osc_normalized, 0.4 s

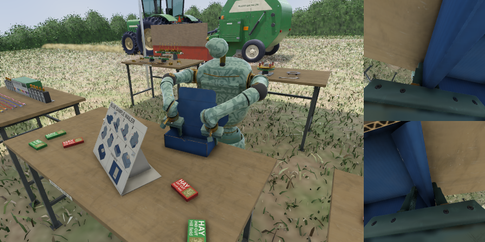R 593 -95 39, -33 -7 -94, 9 -100 4, 38. L 566 136 21, -39 -2 -92, 8 -100 -1, 9. Base. Camera 1502 523 623, -77 -49 -42, -52 85 -4

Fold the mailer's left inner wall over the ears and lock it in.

[-0.041, -0.048, -0.048, 0.016, 0.104, -0.003, 0.64, -0.001, 0.003, 0.001, 0.000, 0.000, 0.000, 1.00, 0.000, 0.000, 0.000]
